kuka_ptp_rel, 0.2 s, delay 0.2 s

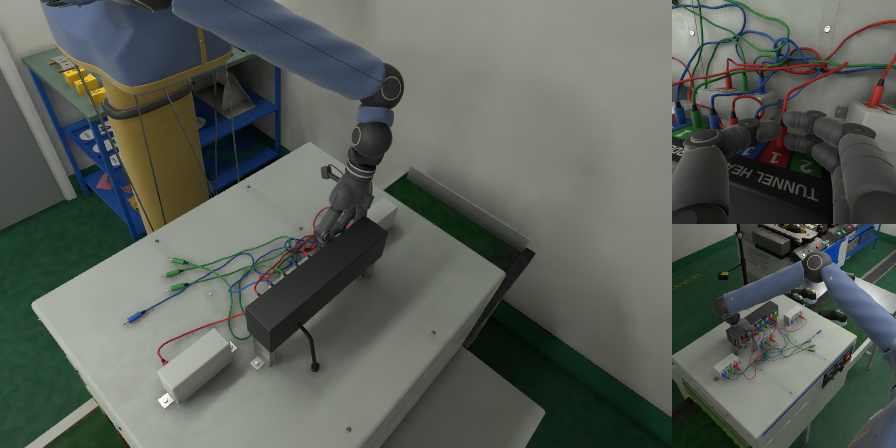R joints 112 9 -131 76 -74 22 60, 905 -134 104, -1 -28 -96, -1 96 -28, 2, tips 0 -15 159, 15 8 161, -15 11 161. Torso joints 932. Base. Camera 1302 -660 887, -41 54 -74, 73 68 9

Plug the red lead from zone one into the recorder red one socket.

PTP_REL {A1 -0.28, A2 -0.44, A3 -0.22, A4 -1.28, A5 -0.13, A6 0.50, A7 -0.89}
GRIP(0.0)
